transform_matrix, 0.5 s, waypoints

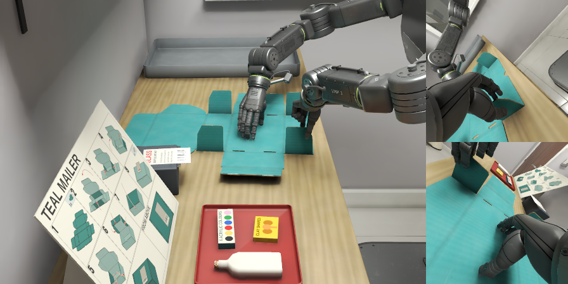R 532 -3 14, 2 2 -100, 32 95 2, 81, tips 13 -6 103, 18 89 104, 3 89 105, -10 90 103, -23 87 86. L 404 117 66, 14 0 -99, -3 100 0, 24, tips 12 -21 105, 20 -58 105, 5 -57 105, -8 -34 55, -18 -33 50. Camera 569 1424 719, 5 -88 -46, -100 -5 -3
right matrix: -0.947 0.320 0.018 0.532 0.320 0.947 0.016 -0.003 -0.012 0.021 -1.000 0.014; gripper: 0.081; thumb: 0.013 -0.006 0.103; index: 0.018 0.089 0.104; middle: 0.003 0.089 0.105; ring: -0.010 0.090 0.103; little: -0.023 0.087 0.086
left matrix: -0.990 -0.031 0.139 0.404 -0.031 1.000 0.000 0.117 -0.139 -0.005 -0.990 0.066; gripper: 0.024; thumb: 0.012 -0.021 0.105; index: 0.020 -0.058 0.105; middle: 0.005 -0.057 0.105; ring: -0.008 -0.034 0.055; little: -0.018 -0.033 0.050

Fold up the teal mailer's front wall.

right matrix: -0.944 0.331 0.004 0.531 0.331 0.944 0.000 -0.004 -0.004 0.001 -1.000 0.005; gripper: 0.080; thumb: 0.015 -0.006 0.103; middle: 0.002 0.092 0.106; little: -0.023 0.088 0.085
left matrix: -0.990 -0.031 0.138 0.405 -0.032 0.999 -0.001 0.117 -0.138 -0.005 -0.990 0.059; index: 0.020 -0.057 0.105; middle: 0.006 -0.058 0.105; ring: -0.008 -0.033 0.055
